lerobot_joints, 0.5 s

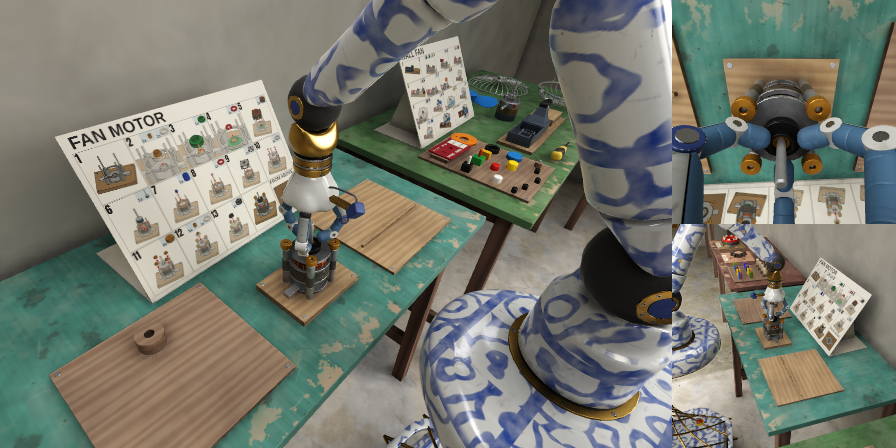R joints -37 28 -23 111 16 44 -65, 460 140 103, -1 1 -100, 33 94 0, 27, tips 0 -22 132, 18 11 132, -18 10 132. Torso joints 510. Base. Camera 65 449 542, 58 -54 -62, -63 -77 8
{"j1.pos": -37.5, "j2.pos": 27.9, "j3.pos": -22.8, "j4.pos": 111.4, "j5.pos": 16.0, "j6.pos": 44.4, "j7.pos": -65.2, "grip.pos": 19, "thumb_x.pos": 0.0, "thumb_y.pos": -21.6, "thumb_z.pos": 132.1, "index_x.pos": 18.3, "index_y.pos": 10.9, "index_z.pos": 132.4, "middle_x.pos": -18.3, "middle_y.pos": 10.5, "middle_z.pos": 131.8, "t1.pos": 510.1, "forward.pos": 0.0, "left.pos": 0.0, "turn_left.pos": 0.0}

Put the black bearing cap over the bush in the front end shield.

{"j1.pos": -37.8, "j2.pos": 26.9, "j3.pos": -23.1, "j4.pos": 111.0, "j5.pos": 15.4, "j6.pos": 45.7, "j7.pos": -64.6, "grip.pos": 18, "thumb_x.pos": 0.0, "thumb_y.pos": -19.1, "thumb_z.pos": 132.6, "index_x.pos": 16.8, "index_y.pos": 9.6, "index_z.pos": 132.6, "middle_x.pos": -16.5, "middle_y.pos": 9.6, "middle_z.pos": 132.4, "t1.pos": 510.1, "forward.pos": 0.0, "left.pos": 0.0, "turn_left.pos": 0.0}
